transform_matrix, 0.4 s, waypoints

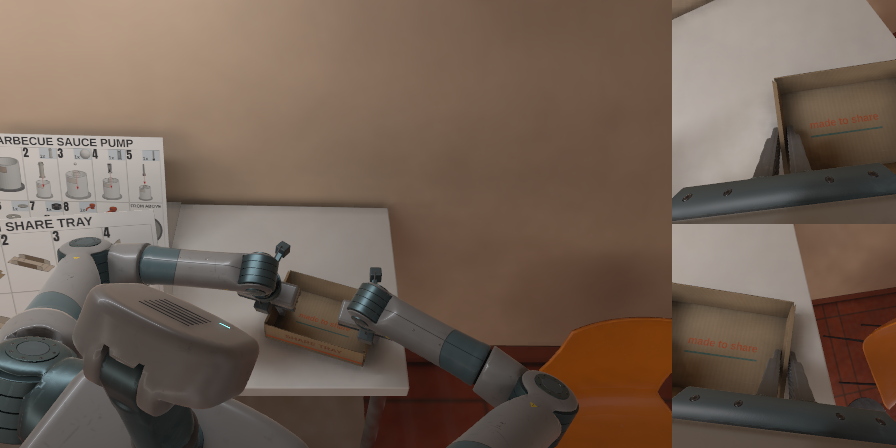R 595 -92 17, 34 2 -94, 7 -100 1, 13. L 579 133 18, 34 2 -94, 7 -100 0, 13. Camera -116 -219 1165, 64 21 -74, 36 -93 5
right matrix: 0.937 0.073 0.342 0.595 0.071 -0.997 0.020 -0.092 0.342 0.006 -0.940 0.017; gripper: 0.013
left matrix: 0.936 0.074 0.343 0.579 0.070 -0.997 0.022 0.133 0.344 0.004 -0.939 0.018; gripper: 0.013

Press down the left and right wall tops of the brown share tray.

right matrix: 0.935 0.076 0.346 0.596 0.071 -0.997 0.027 -0.095 0.347 -0.001 -0.938 0.083
left matrix: 0.938 0.072 0.338 0.579 0.068 -0.997 0.022 0.137 0.339 0.002 -0.941 0.083
